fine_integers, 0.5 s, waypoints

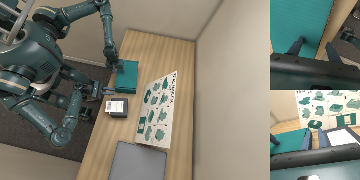R 463 -71 911, 99 12 -10, 12 -99 -1, 18. L 452 108 870, 14 2 -99, -98 -10 -14, 67. Base. Camera 622 -357 1655, -3 40 -92, 98 17 4
46338,-7068,91121,-22642,-1205,-20476,1810,45208,10757,87017,-22511,20247,-1434,6651,0,0,0

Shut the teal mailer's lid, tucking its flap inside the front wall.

45728,-7462,90868,-22691,-1696,-20802,3010,45243,10771,87206,-22550,20195,-1491,2841,-2,2,0
